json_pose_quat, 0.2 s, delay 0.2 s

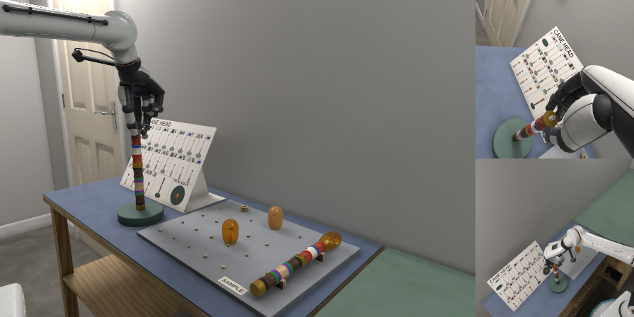R 519 282 276, 0 0 -100, 65 76 -1, 23, tips 19 42 177, 34 91 178, 9 81 175, -15 61 79, -31 59 72. Base. Camera 220 -689 429, 54 80 -24, 83 -56 0
{"arm": {"position": [0.519, 0.282, 0.276], "rotation": [0.001, -0.347, -0.938, 0.002], "gripper": 0.023, "thumb": [0.019, 0.042, 0.177], "index": [0.034, 0.091, 0.178], "middle": [0.009, 0.081, 0.175], "ring": [-0.015, 0.061, 0.079], "little": [-0.031, 0.059, 0.072]}, "base": [0.000, 0.000, 0.000]}

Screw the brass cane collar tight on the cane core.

{"arm": {"position": [0.518, 0.283, 0.276], "rotation": [0.005, -0.244, -0.970, 0.006], "gripper": 0.045, "thumb": [0.022, 0.033, 0.176], "index": [0.034, 0.099, 0.178], "middle": [0.009, 0.099, 0.177], "ring": [-0.015, 0.058, 0.086], "little": [-0.031, 0.056, 0.082]}}
